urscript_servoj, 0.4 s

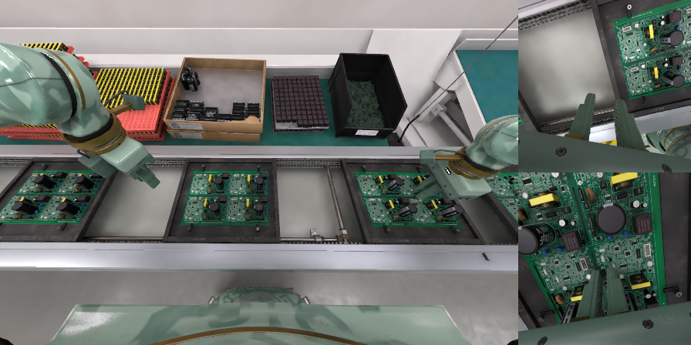R joints 89 88 -87 115 110 -92 -33, 423 -445 68, 0 0 -100, 100 -1 0, 8. L joints 113 64 -91 136 131 -111 80, 403 243 174, 1 0 -100, -48 -88 0, 25. Torso joints 179. Base. Head 0 57. Camera 211 0 496, 54 0 -84, 0 -100 0
servoj([1.5505, 1.5273, -1.5194, 2.0087, 1.9250, -1.6055, -0.5847]) # right
rq_move(237) # right
servoj([1.9672, 1.1121, -1.5874, 2.3676, 2.2885, -1.9392, 1.3902]) # left
rq_move(196) # left
set_torso([0.179])
set_base([0.000, 0.000, 0.0000])
set_head([0.0016, 0.9990])

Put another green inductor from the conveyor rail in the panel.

servoj([1.6168, 1.6285, -1.4196, 2.0267, 2.0991, -1.7881, -0.4859]) # right
rq_move(165) # right
servoj([1.9677, 1.1112, -1.5876, 2.3681, 2.2887, -1.9393, 1.3916]) # left
set_base([0.000, 0.000, -0.0001])
